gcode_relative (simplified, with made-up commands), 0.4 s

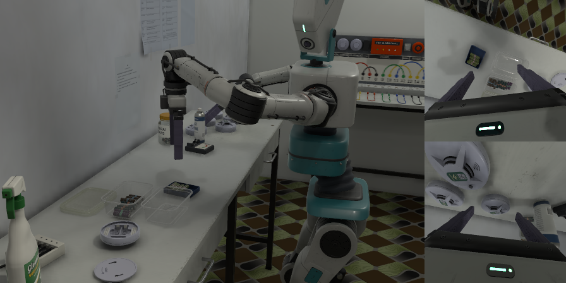R 566 -445 64, 70 9 -71, -12 99 0, 122. L 445 330 187, 0 0 -100, -40 91 0, 128. Base. Camera 1 1657 648, 23 -92 -30, -97 -25 2

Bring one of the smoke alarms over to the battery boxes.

T1 G91 G1 X28.1 Y4.4 Z-29.2
